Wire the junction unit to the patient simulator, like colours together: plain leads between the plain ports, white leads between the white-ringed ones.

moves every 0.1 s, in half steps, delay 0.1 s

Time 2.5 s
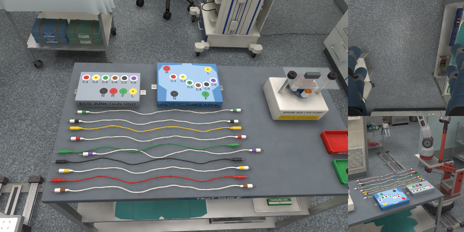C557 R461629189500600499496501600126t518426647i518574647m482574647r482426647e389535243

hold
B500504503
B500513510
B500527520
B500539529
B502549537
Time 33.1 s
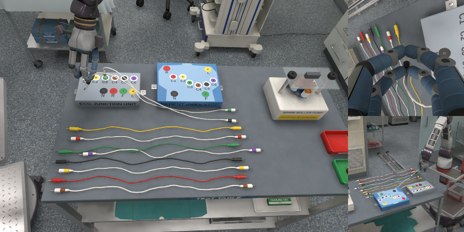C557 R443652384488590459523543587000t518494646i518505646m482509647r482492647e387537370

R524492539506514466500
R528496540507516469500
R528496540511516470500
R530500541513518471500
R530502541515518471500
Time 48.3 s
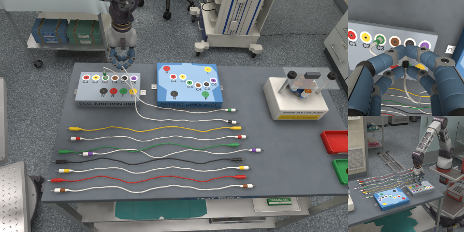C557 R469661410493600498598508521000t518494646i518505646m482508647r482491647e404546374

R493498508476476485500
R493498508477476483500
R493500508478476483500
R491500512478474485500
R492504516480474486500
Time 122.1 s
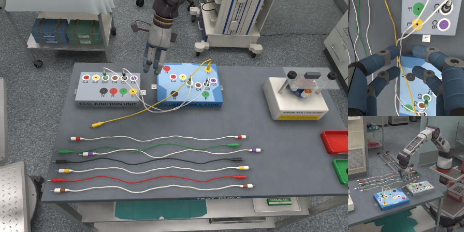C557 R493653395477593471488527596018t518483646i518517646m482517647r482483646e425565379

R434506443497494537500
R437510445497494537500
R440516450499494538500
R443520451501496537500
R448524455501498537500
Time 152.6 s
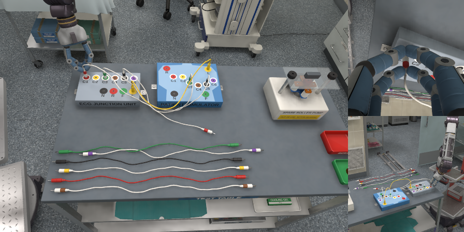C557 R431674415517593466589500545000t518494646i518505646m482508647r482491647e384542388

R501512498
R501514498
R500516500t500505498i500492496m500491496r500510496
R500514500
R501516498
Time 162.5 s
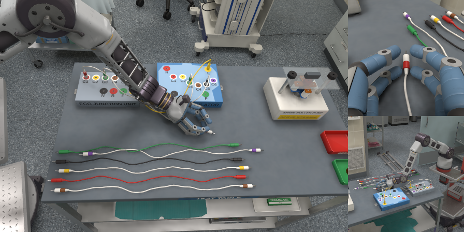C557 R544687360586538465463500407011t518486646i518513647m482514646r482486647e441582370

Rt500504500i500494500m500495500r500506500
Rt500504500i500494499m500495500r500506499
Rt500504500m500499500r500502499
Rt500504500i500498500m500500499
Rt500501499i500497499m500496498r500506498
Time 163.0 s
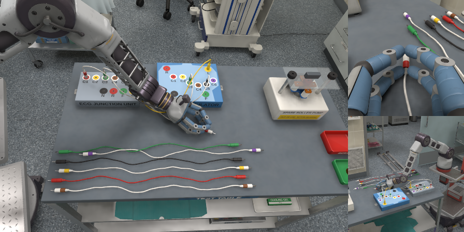C557 R544687361586538465463500407000t518492647i518506647m482509647r482490648e441583370

Rt500502498i500494497m500493497r500508497
Rt500503498i500493497r500508497
Rt500503499m500493498r500508497
Rt500505498i500492497m500491497r500510496
Rt500508496i500488494m500486494r500515493
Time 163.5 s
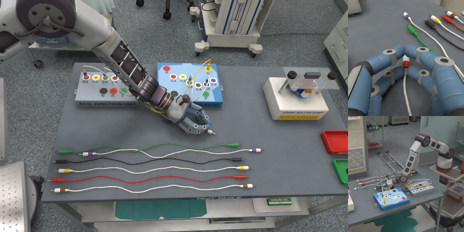C557 R544687361586538465463500407000t518492646i518505646m482509646r482490647e441583370

R496492500t500509496i500487493m500485493r500516493
R492474504501500498500
R488450508499494502500i500487494m500486494
R486432514497484508500
R486432514495476513500
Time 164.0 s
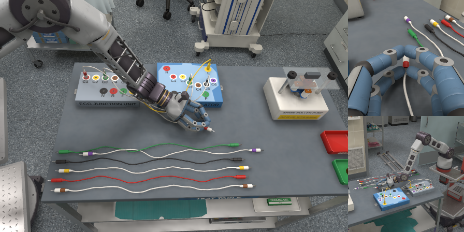C557 R542681362586538467464499407000t518493646i518504646m482508646r482491647e438578370

R491448512494472517500
R495458513491470518500
R495462513489470519500
R494464515487470517500
R494466515488470515500
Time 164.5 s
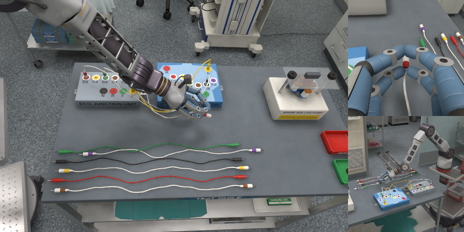C557 R540667366586549485490488401000t518493646i518504646m482508646r482491647e428562363

R496468518488470515500
R497468520486470514500
R496470522484468513500
R496472522484468513500
R494474523484470513500
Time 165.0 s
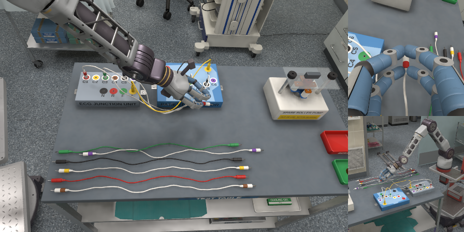C557 R538659372580559502521476405000t518493646i518504646m482508646r482491647e421555359

R493474525482472513500
R492478527481470510500
R493480531481468510500
R491482529481470512500
R490484528481472512500
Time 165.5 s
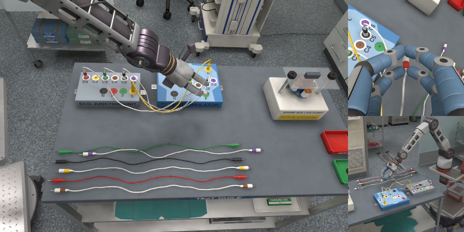C557 R536653379571569512549464421000t518493646i518504646m482508646r482491647e417551358

R489486530481472512500
R490488533481472512500
R489490530479472509500
R489490530479472509500
R487492529479472511500
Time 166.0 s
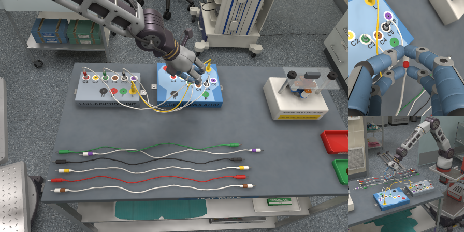C557 R532650387560579515571457445000t518493646i518504646m482508646r482491647e416551361

R486496531479472511500
R487496529479472511500
R487496529479474511500
R485498529477474511500
R485500529477474511500
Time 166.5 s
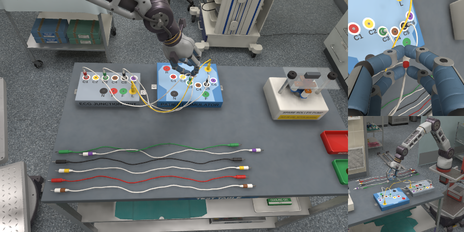C557 R528648395547587512586457475000t518493646i518504646m482508646r482491647e416552365

R485500529477474511500
R485500529477474511500
R485502529475474510500
R485502529475476510500
R485502529474476512500
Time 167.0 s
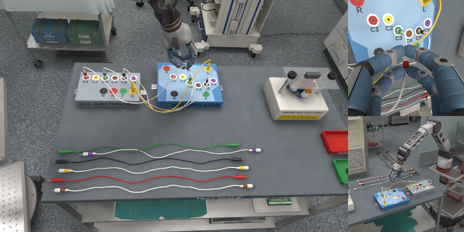C557 R524649402537593502593463507000t518493646i518504646m482508646r482491647e418555371

R486506527474476512500
R485508529474478512500
R484506526474478512500
R485512529474478512500
R483514528472478511500
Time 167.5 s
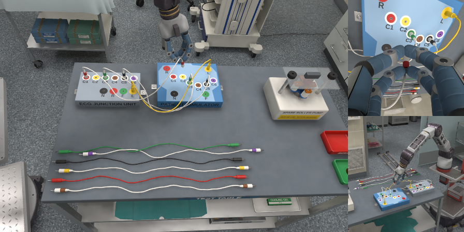C557 R519650409528595485591478535000t518493646i518504646m482508646r482491647e420560380

R481530534474480512500
R479548539478482513500
R484558532482488513500
R491552518490494509500
R497534508
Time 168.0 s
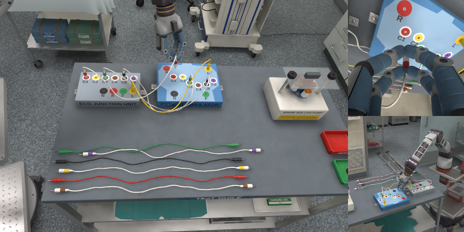C557 R514660418521593469585498553000t518493646i518504646m482508646r482491647e424570391

R499514502
hold
hold
hold
R500502500
R501506503499500502500
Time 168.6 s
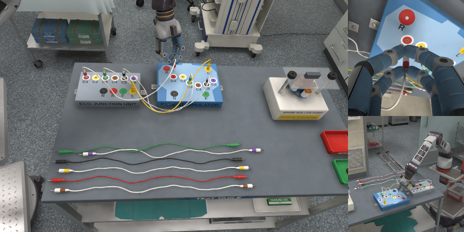C557 R513664419520593468585500553000t518493646i518504646m482508646r482491647e425573392

R502510505497500501500
R502512505
R500510504498500499500
R501510503
R500512500
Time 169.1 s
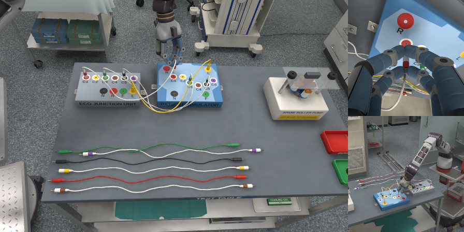C557 R514667420520592467585501553000t518493646i518504646m482508646r482491647e426575394

R500512500
R500512500
R500512500
R500512500
R500512500
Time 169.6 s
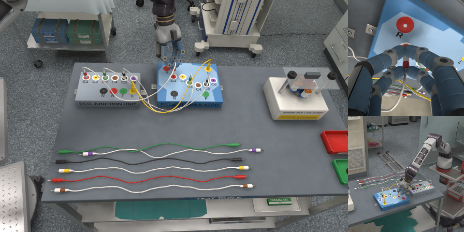C557 R514670420520592467585501553000t518493646i518504646m482508646r482491647e427576394

R500510500
R500510500
R500510500
R500512500
R498514499
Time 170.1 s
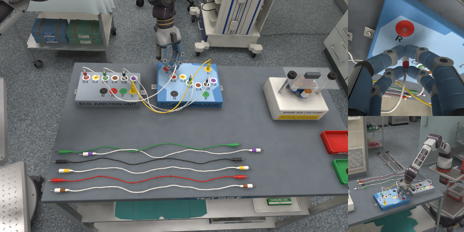C557 R514673420520592467585501553000t518493646i518504646m482508646r482491647e427578395

R498516499
R500518500t500506497i500490495m500489495r500512495
R500518500t500505498i500492496m500491496r500510496
R500520500
R498524499m500491497
